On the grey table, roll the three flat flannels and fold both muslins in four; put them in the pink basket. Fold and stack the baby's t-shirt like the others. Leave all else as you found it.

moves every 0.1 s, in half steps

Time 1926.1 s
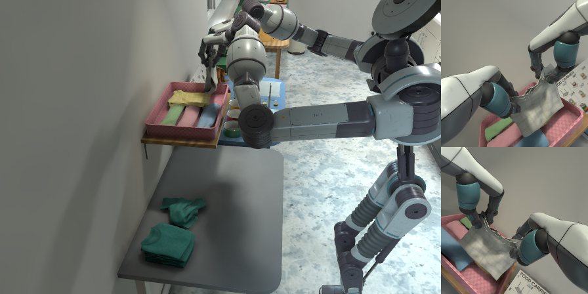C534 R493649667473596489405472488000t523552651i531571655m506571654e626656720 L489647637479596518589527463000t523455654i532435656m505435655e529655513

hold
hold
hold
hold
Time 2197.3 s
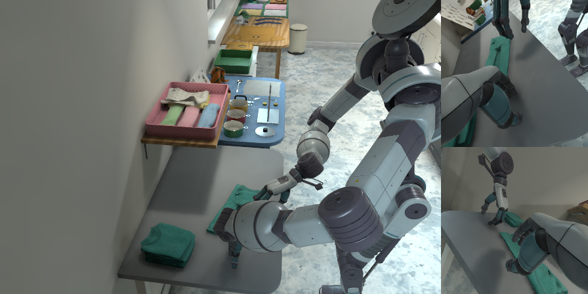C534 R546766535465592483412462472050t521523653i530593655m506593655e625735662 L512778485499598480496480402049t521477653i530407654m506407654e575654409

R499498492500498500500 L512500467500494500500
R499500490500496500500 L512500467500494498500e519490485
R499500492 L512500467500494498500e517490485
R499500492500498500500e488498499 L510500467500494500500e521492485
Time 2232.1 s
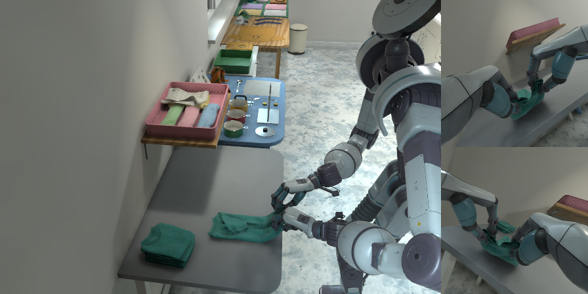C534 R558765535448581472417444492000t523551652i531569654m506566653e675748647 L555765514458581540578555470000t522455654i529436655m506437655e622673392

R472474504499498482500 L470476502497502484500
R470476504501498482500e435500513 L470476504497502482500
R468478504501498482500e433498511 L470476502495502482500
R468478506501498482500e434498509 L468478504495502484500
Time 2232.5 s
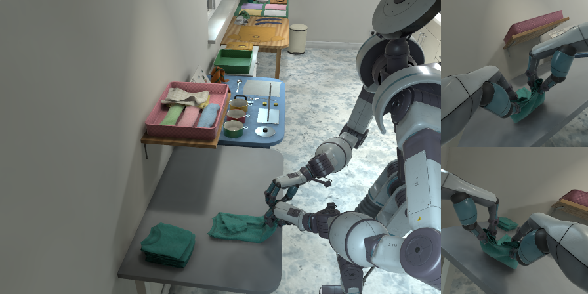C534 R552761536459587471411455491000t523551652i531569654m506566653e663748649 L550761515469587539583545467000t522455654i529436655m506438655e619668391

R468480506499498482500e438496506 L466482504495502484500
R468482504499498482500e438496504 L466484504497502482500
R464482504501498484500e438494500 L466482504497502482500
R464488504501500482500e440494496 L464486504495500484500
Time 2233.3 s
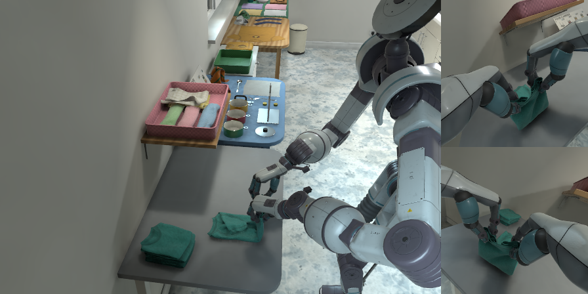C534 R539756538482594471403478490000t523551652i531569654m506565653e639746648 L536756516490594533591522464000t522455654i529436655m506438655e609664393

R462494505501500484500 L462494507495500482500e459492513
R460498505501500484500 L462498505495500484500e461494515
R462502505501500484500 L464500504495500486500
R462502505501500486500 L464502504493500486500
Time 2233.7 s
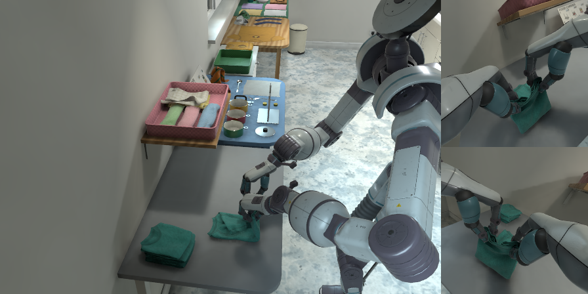C534 R532756539492596472401489490000t523550652i531569654m506565653e628743646 L529756517500595530592511463000t522455654i529436655m506438654e601663395

R466506504501500486500 L464506506493500486500
R464506506501500486500 L464508506495500488500
R464508506501500486500m500494497 L464508504495500488500
R464508504501500488500e457488493 L464510504495500486500
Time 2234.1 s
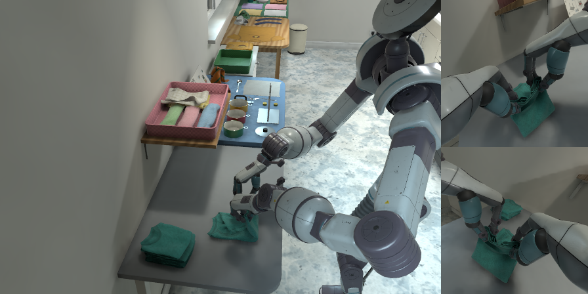C534 R525758540502596472401499489000t523550652i531569654m506565652e621741644 L522758519509596526593501463000t522455654i529436655m506438654e594664399

R464510504501500488500 L464510504495500486500
R468508504501500488500 L468508506495500490500
R480502503 L482502501496500494500
L496500500
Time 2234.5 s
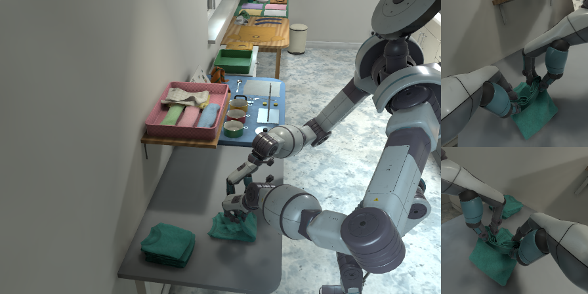C534 R520759540508596473401506489000t523550652i531569654m506565652e614739642 L517760519516596524593494463000t522455654i529436655m506438654e587665403

hold
L502500500
hold
hold
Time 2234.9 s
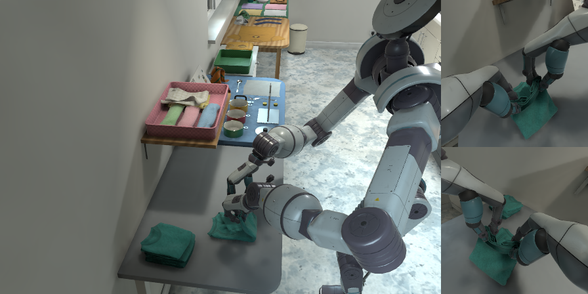C534 R520759540508596473401505489000t523550652i531569654m506565652e614739642 L517759519515596523593494463000t522455654i529436655m506438654e587665403

R498502502 L498502500
L498502500
hold
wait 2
R500502500
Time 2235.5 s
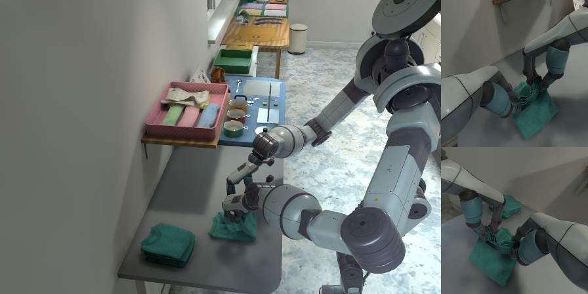C534 R520759541508596473401505489000t523550652i531569654m506565652e614739643 L517760519515596523593494463000t522455654i529436655m506438654e587665403

hold
hold
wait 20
R488506501500500496500 L490508501500500498500
R478514504500500494500 L478514502500500494500
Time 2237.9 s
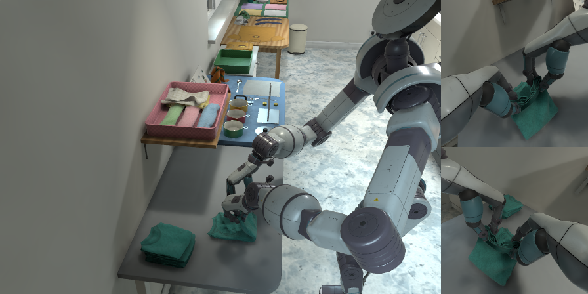C534 R519760541509596473401506489000t523550652i531569654m506565652e614739642 L516760519516596523593494463000t522455654i529436655m506438654e587665403

R472518504499500492500 L470520502497500492500
R470518506499500492500 L470520504497500492500
R470516506499500492500 L472518504497500492500e471502520
R472518506500500494500 L472516502498500494500e473500520
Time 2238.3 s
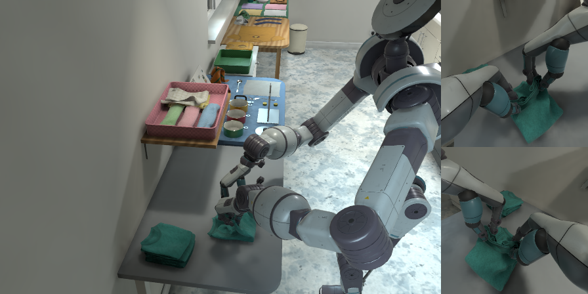C534 R514764541514595473401512489000t523550652i531569654m506565652e610738641 L511764520521595522592488463000t522455654i529436655m506438654e581667407

R474518504500500494500 L474518502498498494500e473504520
R474520506500500494500 L474520502497498492500
R474520504499500492500 L474522504497500492500
R474520504502500494500 L474520504498502494500
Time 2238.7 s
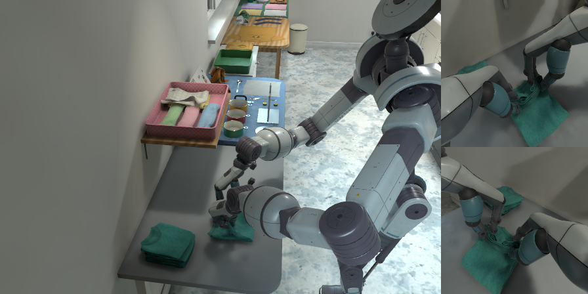C534 R509768542519594473402517489000t523550652i531569654m506565652e606737639 L506768520526594521592483464000t522455654i529436655m506438654e576668411

R476520504502500494500 L476522504498502494500
R478524504502498494500 L476524502498502494500
R476520506500498494500 L476520502498502496500
R478522504500498494500 L478522502498502496500
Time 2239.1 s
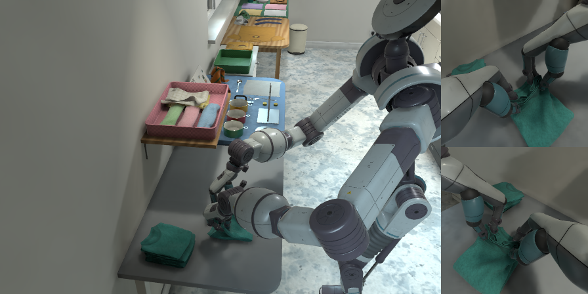C534 R504772543524593473403521488000t523550652i531569654m506565652e602735636 L501773521530593519590479462000t522455654i529436655m506438654e571670416

R482524503500500496500 L482522501498500494500
R484522503502500496500 L484522501498500494500
R486522505502500496500 L486522501498500496500
R486520503502500496500 L488522501498500496500
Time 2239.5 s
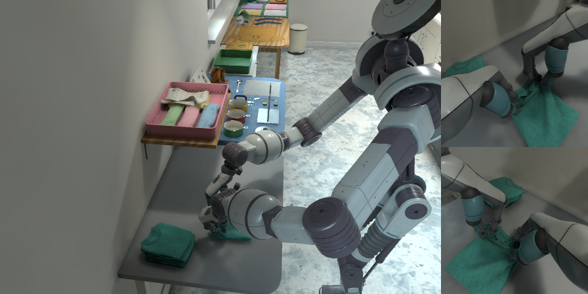C534 R501777543527593474404525488000t523550652i531569654m506565652e600734634 L498777521534592518589475462000t522455654i529436655m506438654e568672420

L492516501
hold
R500500502
hold
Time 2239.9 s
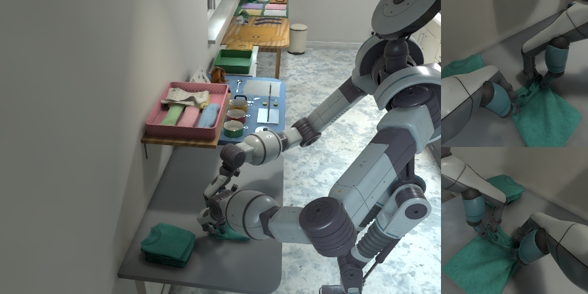C534 R500778544528592474404526488000t523550652i531569654m506565652e599734633 L497779522535592517589473463000t522455654i529436655m506438654e567673421

hold
hold
R500500500498500504500 L498500498500500504500
R502500500498500506500t501520492i498486494m500498499 L498498500503500508500t503471489i499517493m500505496
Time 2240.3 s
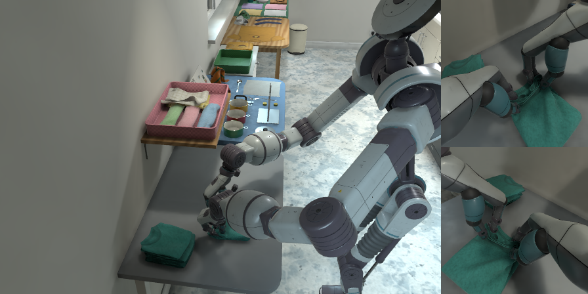C534 R500778544527593474404525488000t523550652i531569654m506565652e600734634 L496779522534592518589474463000t522455654i529436655m506438654e567673421

R502500500499500508500t500505498i498496498m500504501 L498498500505500510500t501488495i500500499m500495499
R500498500499500510500t499492501i499505500m500510502 L498498500505500510500t500502498i501491499m500488500
R498498500499500510500t499490501i499506500m500510502 L496500500503500510500t500505499i502489500m500488501
R496500500499500510500t499493501i500503501m500504501 L496500502503502510500t500500501i501497499m499498501
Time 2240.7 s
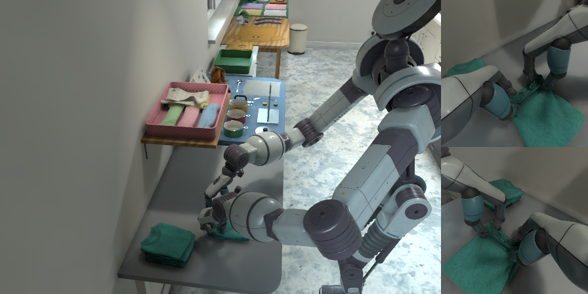C534 R499778544521594473402519488009t522544653i530573654m506574654e602736635 L496779522528594520591481462008t521456653i529428655m506427654e570674419

R496498498499500512500t500495501i500503501m500503501e511502511 L496500502505500510500t500501501i501499500m500500501
R498498498499500514500m500502500 L498498500507500512500t500502500i500499500m500498500
R498496498497500514500t500495500i500505500m500505500 L498498500507500514500t500506500i500494500m500493500
R498498500497500514500t500499500i500501500m500501500 L498498502505500514500t500500499i499500500m500500499e513504489
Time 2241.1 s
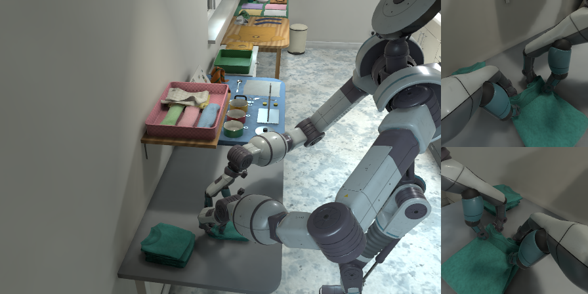C534 R498778543513595472401510488018t521539653i530577655m506577654e605736637 L495778522520595523592490461014t521459653i530425655m506424655e572675418

R496496500499500516500t500497500i500503500m500503500 L496496502505500514500t500502500i500499500m500499500
R496496500499500516500t500499500i500501500m500501500 L496494502507500514500i500499500m500499500
R498496500497500514500t500495500i500504500m500504500 L498496500507500514500t500505500i500495500m500494500
R498494500497500514500t500499500i500501500m500501500 L500496500505500514500t500501500i500499500m500499500
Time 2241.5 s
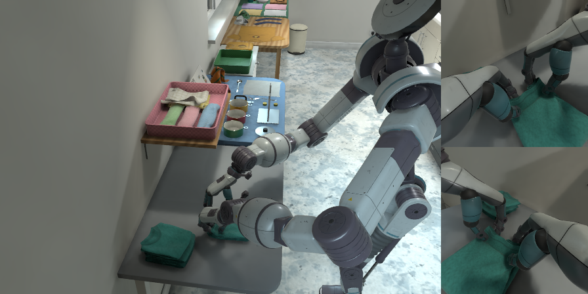C534 R497777543503596471401499488023t521536653i530580655m506580655e609738638 L494778523511596527592500461019t521461653i530422655m506422655e575676415

R498490498499500512500t500496500i500503500m500503500 L496492502505500514500t500503500i500497500m500497500
R496490498499500512500t500499500i500501500m500501500 L496490502505500512500t500501500i500499500m500499500
R496488500499500510500t500496500i500504500m500504500 L496486500505500510500t500505500i500495500m500495500
R498482500499500510500t500499500i500501500m500501500 L498480500505500508500t500501500i500499500m500499500
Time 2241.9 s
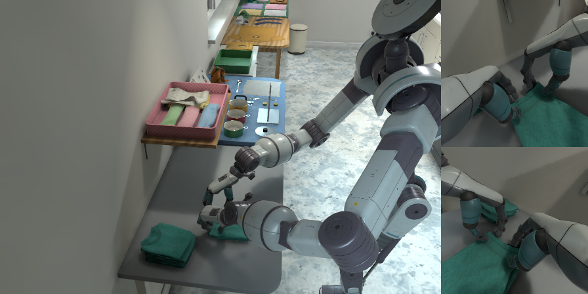C534 R496775543495595470401491488029t521533653i530583655m506583655e611739639 L493775523503595530592509461025t521464653i530420655m506419655e579679414

R500472498499500508500t500496500i500504500m500504500 L500472500503500508500t500504500i500497500m500497500
R506468498t500494500i500506500m500506500 L506468502502500506500t500506500i500494500m500495500
R510468499500500502500t500493500i500507500m500507500 L510468499t500509500i500491500m500491500
R512470499500500502500 L514472497t500507500i500493500
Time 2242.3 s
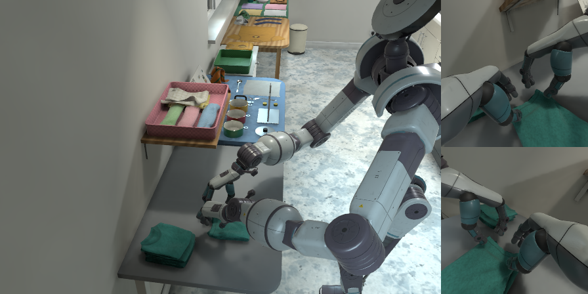C534 R497769543491595469402487488042t521527653i530589655m505589655e612740640 L493769523499595532591513461038t521471653i530413655m506413655e582678411

R514476497 L514474499
R514476497 L514476499
R510484497 L508484499
hold
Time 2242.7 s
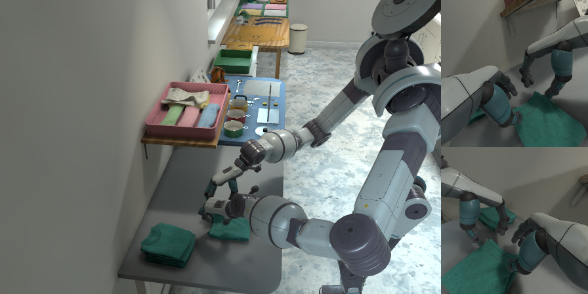C534 R499764542490595469402486488046t521525653i530591655m505591655e613740641 L496765523499595532591513462045t521475653i530409655m506409655e584676409

R500500500
hold
L500500500
hold
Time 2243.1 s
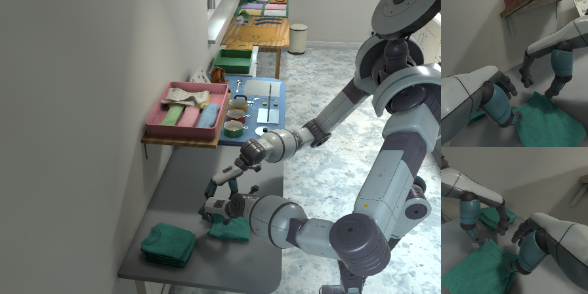C534 R499764542490595469402486488046t521525653i530591655m505591655e613740641 L496765523500595532591513461045t521475653i530409655m506409655e584675409

Re496494504 L502498500
R500498500 L502498500
R500498500
hold
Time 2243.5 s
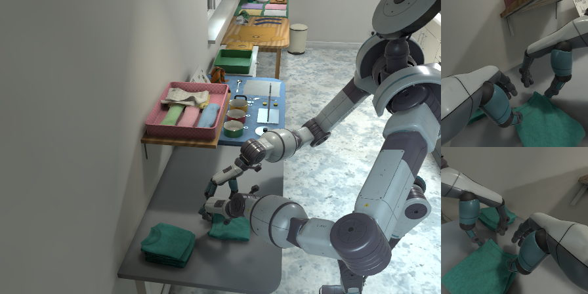C534 R500764543491595469402486488046t521525653i530591655m505591655e613739641 L496764523500595532591513461045t521475653i530409655m506409655e584675409

hold
L500498500
R517498507500500502500t501497500i500502500m500502500 L506500500498498500500t501503500i500498500m500498500
R546496521500500506500t501494500i500506500m500506500 L516502499492492499500t501506500i500494500m500494500
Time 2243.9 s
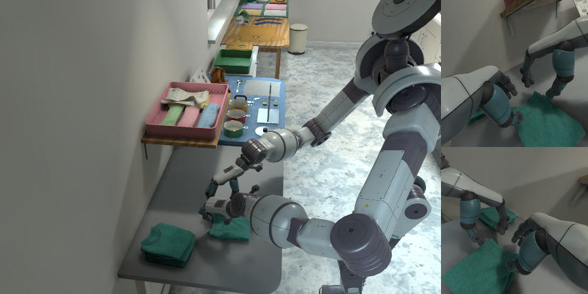C534 R501764543490595470402485488048t521524653i530592655m505593655e613739642 L497764523499595531592513462048t521476653i530408655m506408655e584675409

R568494533501502510500t500493500i500507500m500506500 L524502500488488499500t500507500i500493500m500493500
R579494539501502512500 L524498500488488501500
R579494537503500512500i500502500 L524500500488488501500
R576496533503500512500e575504547 L522504500488486499500e500508504
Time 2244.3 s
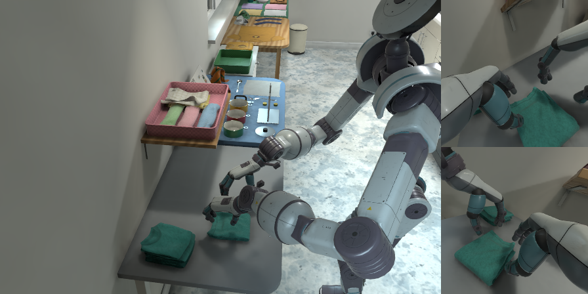C534 R517762551481594471403477488060t521518653i530598655m505598655e629742650 L502765522497597523595510470060t521482653i530402655m506402655e586678408

R558498522503500510500e549494547 L518506503490490499500
R529500512e507482544
Re473472542
Re459466543
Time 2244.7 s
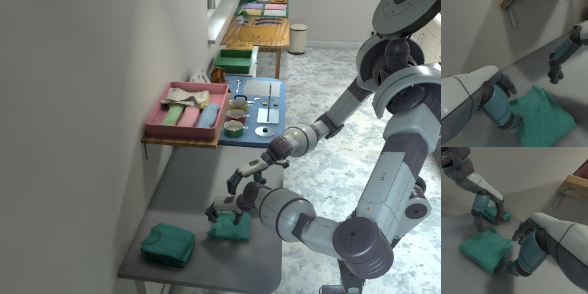C534 R522762553478593472404474488060t521518653i530598655m505598655e633740659 L503765522497598519596508473060t521482653i530402655m506402655e586679409

Re459464543
Re459464539
R514500503498500502500t500498500i500502500m500503500e480472535 L504500502498494500500t500502500i500498500m500498500
R541500509499500510500t500494500i500506500m500506500e528492530 L510504505494486498500t500505500i500495500m500495500
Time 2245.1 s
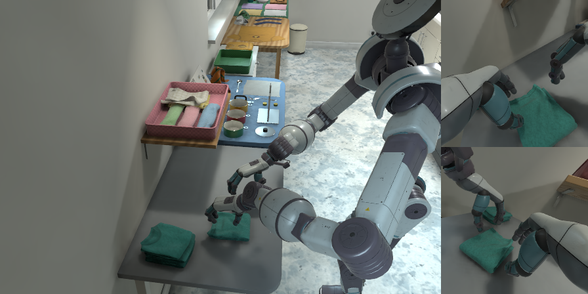C534 R524762553477593471405473489062t521517653i530599655m505600655e626733667 L504766522497598518597508475062t521483653i530401655m506400655e586679409

R565502514501502516500t500491500i500509500m500509500e570510523 L519506511492478497500t500509500i500492500m500492500
R577504511501502518500t500492500m500507500e587516516 L519506515490476499500i500493500
R575504509501502518500e589514510 L519506517490474499500
R573506507501502518500e591512508 L517510515490474499500
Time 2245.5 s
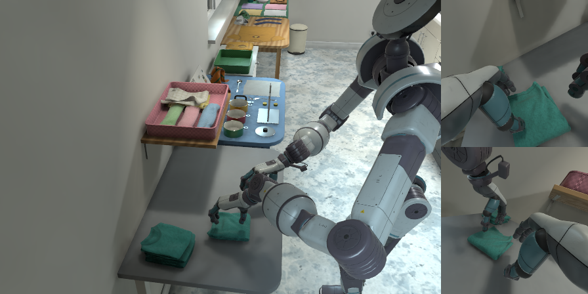C534 R538762556465590473409461490079t521508653i530607655m505608655e642735671 L508767525496599512600505492077t521491653i530393655m506393655e584685413

R571508507501502518500i500501500e593512506 L515510515490474497500
R572508503501502520500e594510502 L515512515490476497500
R570510501501504520500e594508496 L515512515490476497500
R568510497501504518500 L515510513492480499500
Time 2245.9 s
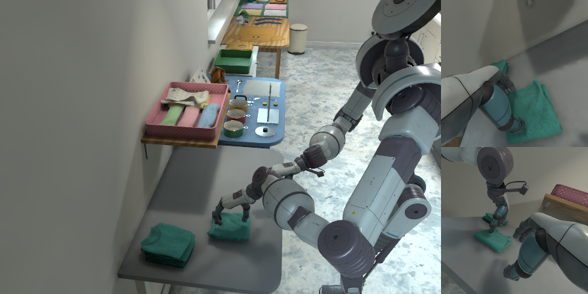C534 R552763557453584474414449491080t521507653i530608655m505608655e660737672 L510769527497600505600503509078t521491653i530393655m506393655e581691419

R568514491501502518500 L513512511494482498500
R565516485501502518500 L511516509496482498500
R563516484501504518500e585506476 L509514509496482498500
R561516484501504518500e577502477 L511514507496484496500
